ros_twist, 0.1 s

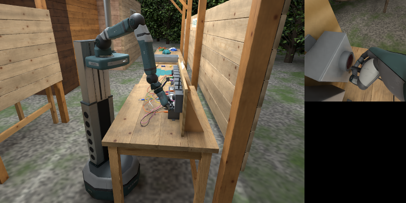R 635 48 1007, 40 61 -68, 45 -78 -43, 1, tips 16 36 106, 18 59 108, 6 45 62. Base. Camera 1138 -913 1509, -53 75 -39, 82 58 1

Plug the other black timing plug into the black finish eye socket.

twist: {linear: {x: 0.012, y: 0.005, z: 0.000}, angular: {x: 0.00, y: 0.00, z: 0.00}}
gripper: {position: 0.000}
thumb: {thumb_x: 0.000, thumb_y: 0.000, thumb_z: 0.000}
index: {index_x: 0.000, index_y: 0.000, index_z: 0.000}
middle: {middle_x: 0.000, middle_y: 0.000, middle_z: 0.000}
cmd_vel: {linear: {x: 0.000, y: 0.000}, angular: {z: 0.00}}
